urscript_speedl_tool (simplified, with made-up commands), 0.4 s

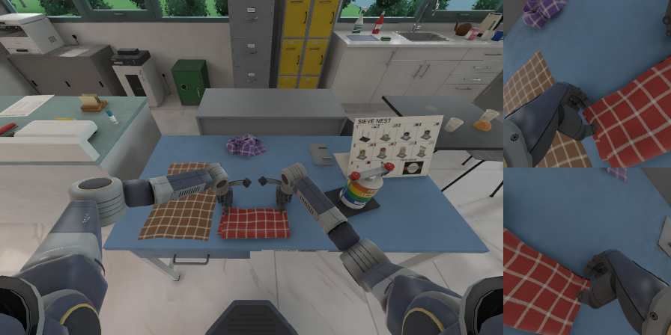R 124 708 403, -1 91 -42, 2 42 91, 38, tips 15 20 124, 21 73 125, 4 73 125, -13 74 121, -28 76 109. L -101 707 397, 0 91 -42, -1 -42 -91, 39, tips 15 -20 124, 21 -74 125, 4 -74 126, -13 -74 122, -27 -76 109. Base. Head 0 48. Camera 1540, 0 75 67, 100 0 0

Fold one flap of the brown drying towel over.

right: speedl(in_tool([0.000, -0.003, -0.024, -0.04, 0.00, 0.00]), a=5)
right: rq_move(140)
right: set_thumb([0.000, -0.004, 0.000])
right: set_index([0.000, 0.007, 0.000])
right: set_middle([0.000, 0.002, 0.000])
right: set_ring([0.000, 0.004, 0.000])
right: set_little([0.000, 0.000, 0.000])
left: speedl(in_tool([-0.003, 0.001, -0.026, 0.04, 0.00, 0.00]), a=5)
left: rq_move(139)
left: set_thumb([-0.001, 0.005, 0.000])
left: set_index([0.000, -0.005, 0.000])
left: set_middle([0.000, -0.003, 0.000])
left: set_ring([0.000, -0.002, 0.000])
left: set_little([0.000, -0.005, 0.000])
set_base([0.000, 0.000, 0.000])
set_head([0.00, 0.00])
